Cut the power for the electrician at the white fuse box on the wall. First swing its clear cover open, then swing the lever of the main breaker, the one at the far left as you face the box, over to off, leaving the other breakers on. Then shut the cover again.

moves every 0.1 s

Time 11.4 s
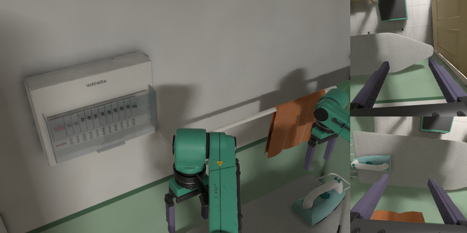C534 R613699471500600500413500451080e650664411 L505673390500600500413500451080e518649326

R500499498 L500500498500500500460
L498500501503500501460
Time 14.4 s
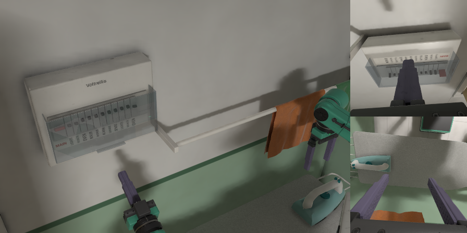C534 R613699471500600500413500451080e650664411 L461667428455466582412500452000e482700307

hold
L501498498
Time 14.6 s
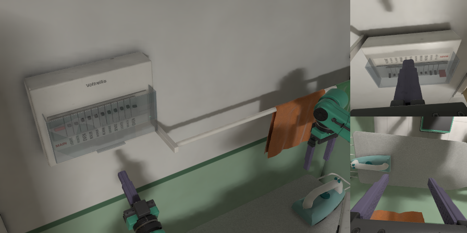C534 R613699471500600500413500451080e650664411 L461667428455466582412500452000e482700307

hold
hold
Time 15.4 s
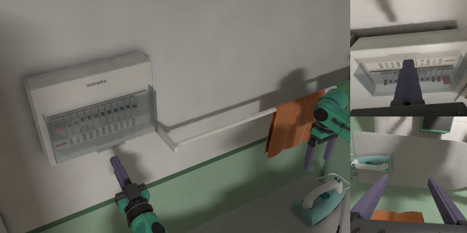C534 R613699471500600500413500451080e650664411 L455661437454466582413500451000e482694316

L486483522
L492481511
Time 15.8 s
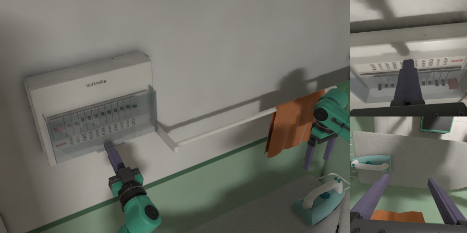C534 R613699471500600500413500451080e650664411 L450653444454466582413500451000e483690323

L508487486
L511486481
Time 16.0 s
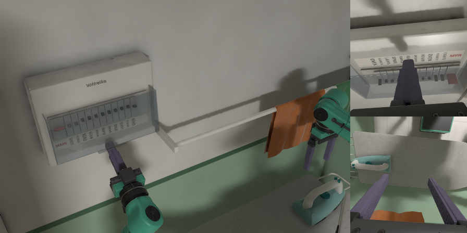C534 R613699471500600500413500451080e650664411 L452652441454466582413500451000e483690321

L513483478
L515477475
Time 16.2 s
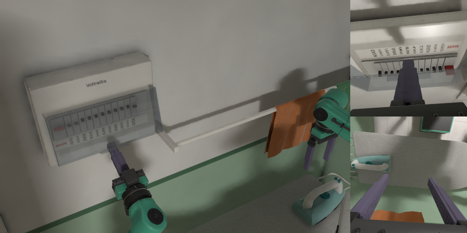C534 R613699471500600500413500451080e650664411 L455648436454466582413500451000e483690317

L517470473
L516463474e505490486
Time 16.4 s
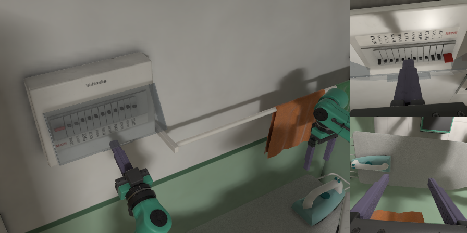C534 R613699471500600500413500451080e650664411 L458641430454466582413500451000e483689313

L514460477e506486490
L511456482e506484498
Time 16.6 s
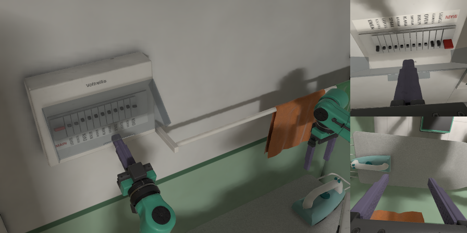C534 R613699471500600500413500451080e650664411 L461632425454466582413500451000e485686310

L508453488e506483505
L504453494e507479510
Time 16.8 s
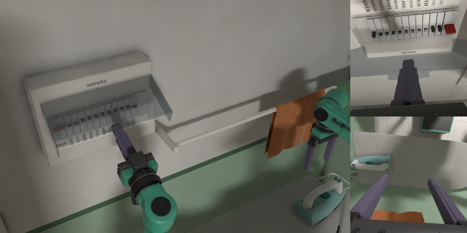C534 R613699471500600500413500451080e650664411 L462622424454466582413500451000e486683311

L502456499e508478514
L500464501e506484516
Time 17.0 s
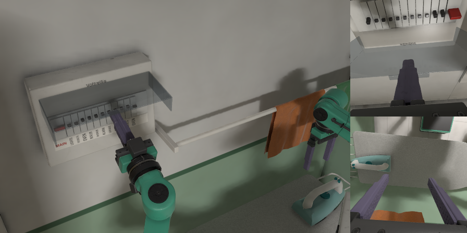C534 R613699472500600500413500451080e650664411 L461613424454466582413500451000e488678314

L500474500e505489513
L501486498e503493507
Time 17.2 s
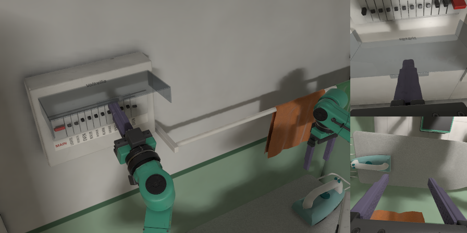C534 R613699472500600500413500451080e650664411 L461610425454467582413500451000e489675316

L502494497
hold
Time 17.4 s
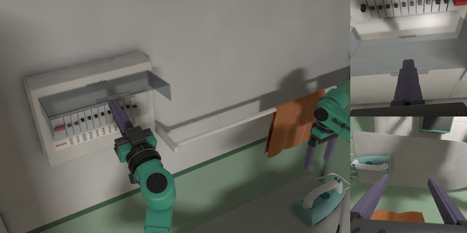C534 R613699471500600500413500451080e650664411 L461608425454466582413500451000e489674317

hold
hold
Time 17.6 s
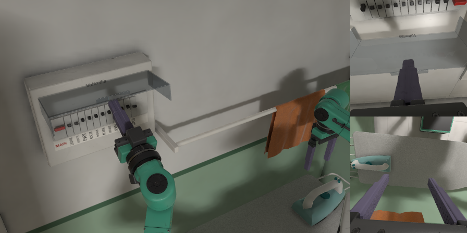C534 R613699471500600500413500451080e650664411 L461608424454466582413500451000e489674317

hold
L500500500
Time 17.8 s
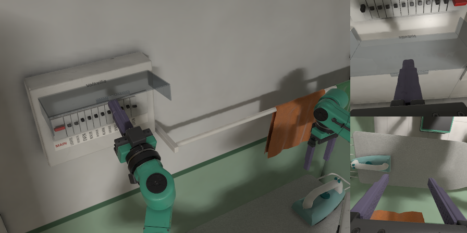C534 R613699471500600500413500451080e650664411 L461609425454466582413500451000e489674317

hold
hold
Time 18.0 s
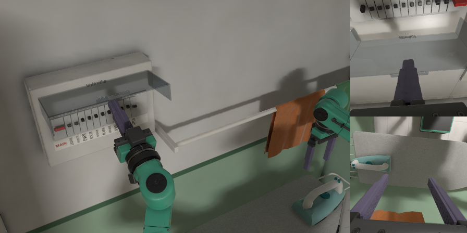C534 R613699471500600500413500451080e650664411 L461609425454466582413500451000e489674317

hold
L493503497
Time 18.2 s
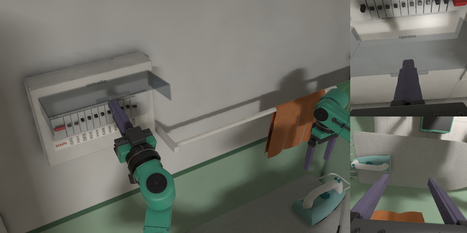C534 R613699471500600500413500451080e650664411 L461609425454466582413500451000e489674317

L483508496
L471513494
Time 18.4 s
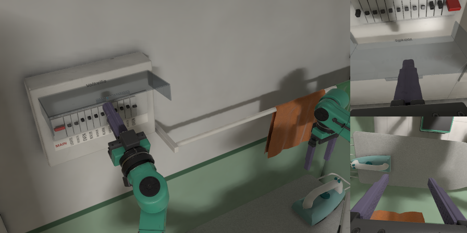C534 R613699471500600500413500451080e650664411 L456611424454466582413500451000e488676316

L462516491
L459518490
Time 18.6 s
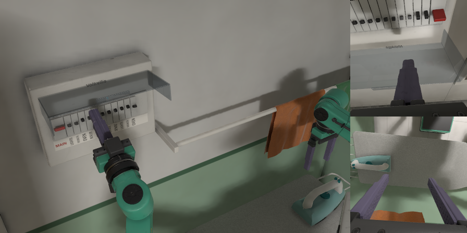C534 R613699471500600500413500451080e650664411 L447615423454466582413500451000e487679316

L459519491
L461516496
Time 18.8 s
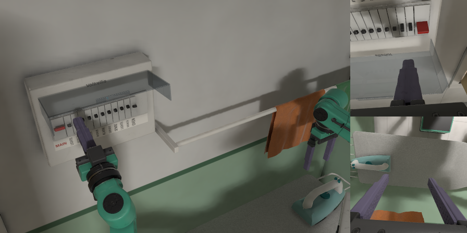C534 R612699471500600500413500451080e650664411 L440618422454466582413500451000e485683315

L465512503
L472507512
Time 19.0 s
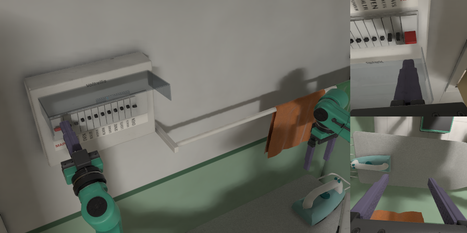C534 R613699471500600500413500451080e650664411 L430622423454466582413500451000e485684318

L480504517
L489506514
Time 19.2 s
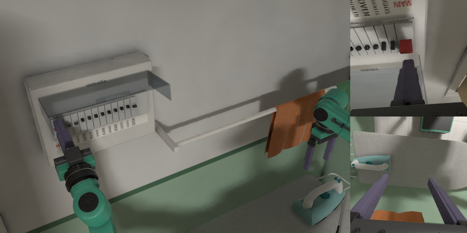C534 R613699471500600500413500451080e650664411 L426623427454466582413500451000e485684323

L495509508
L498511502
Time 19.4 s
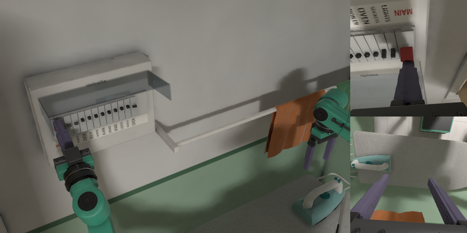C534 R613699472500600500413500451080e650664411 L425625429454466582413500451000e484685325

L500512499
L500516500
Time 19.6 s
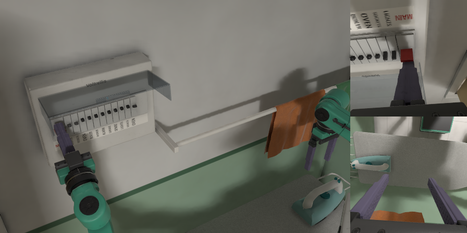C534 R613699471500600500413500451080e650664411 L426627428454465582413500451000e483688325

L498515502
L498509502
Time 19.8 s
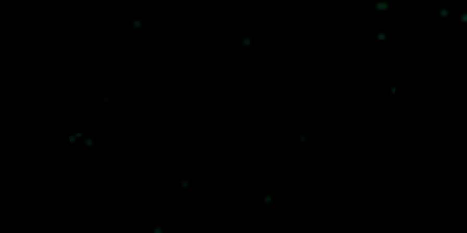C534 R613699471500600500413500451080e650664411 L425631428454466582413500451000e482691325

hold
L503499498
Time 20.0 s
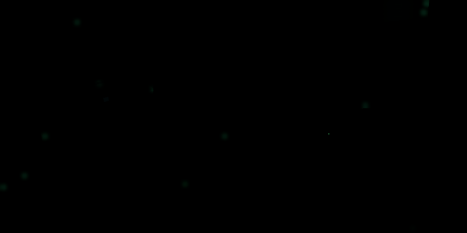C534 R612699472500600500413500451080e650664411 L425631429454466582413500451000e482692325

hold
hold
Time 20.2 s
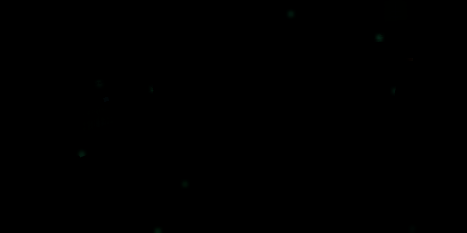C534 R613699471500600500413500451080e650664411 L425631429454466582413500451000e482692325

hold
hold
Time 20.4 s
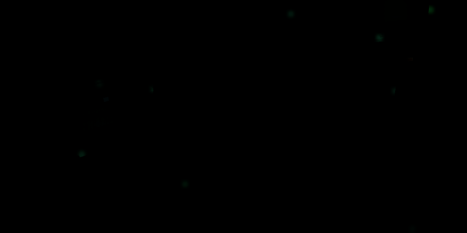C534 R613699471500600500413500451080e650664411 L425632429454466582413500451000e482692325

L501498498
L502497497
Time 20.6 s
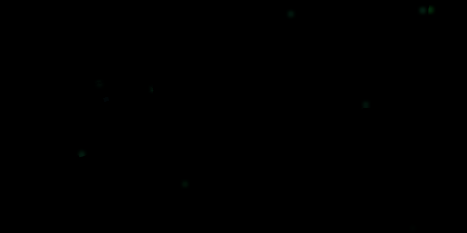C534 R613699471500600500413500451080e650664411 L425631429454466582413500451000e482691325

hold
hold
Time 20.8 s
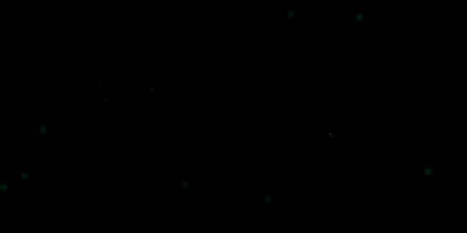C534 R613699471500600500413500451080e650664411 L425631428454466582413500451000e482691324

hold
hold
L507496493
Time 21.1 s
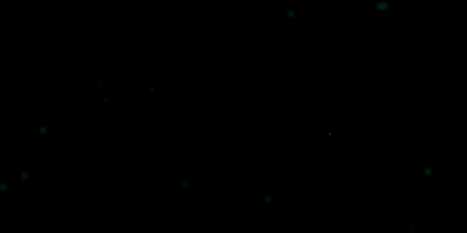C534 R613699471500600500413500451080e650664411 L425631428454466582413500451000e482691324

L513491485
L520486474e503492474
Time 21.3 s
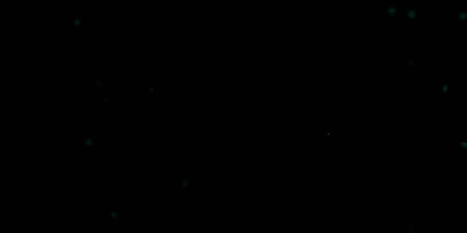C534 R612699472500600500413500451080e650664411 L427630426454466582413500451000e482691321

L526482466e505492467
L528481462e505496469
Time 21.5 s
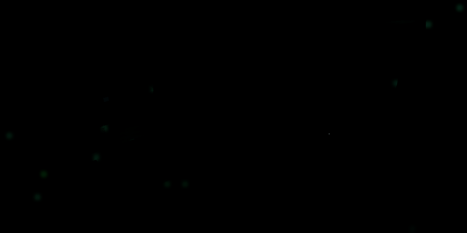C534 R613699471500600500413500451080e650664411 L432626419454465582413500451000e483689313

L528481464500500500500e505499474
L527478468e505498481
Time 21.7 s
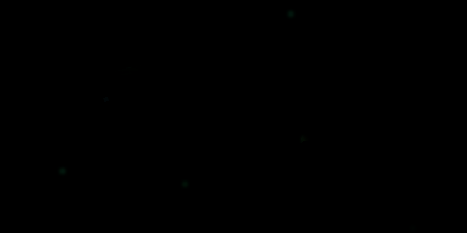C534 R613699471500600500413500451080e650664411 L438622410454465582413500451000e484689307

L524472473e505495488
L517465484e504486502
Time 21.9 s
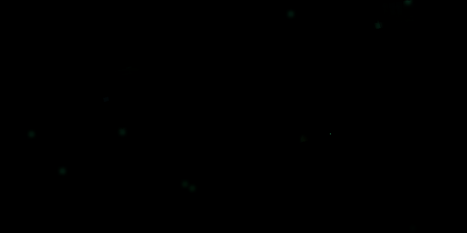C534 R613699471500600500413500451080e650664411 L443616404454465582413500451000e485688304

L510458493e505477513
L503458502e506472521
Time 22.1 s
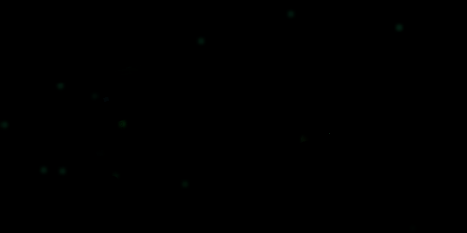C534 R613699471500600500413500451080e649664411 L445610403454465582413500451000e486684306

L499462508
L493476518
